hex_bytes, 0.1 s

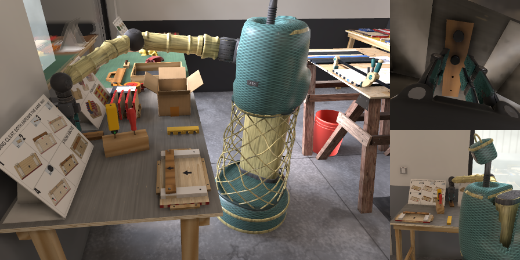R -560 640 1081, 0 100 0, -10 0 99, 34. Base. Camera 695, 0 51 86, 100 0 0

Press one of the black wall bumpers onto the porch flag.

7FB804839800800800B2C800800800
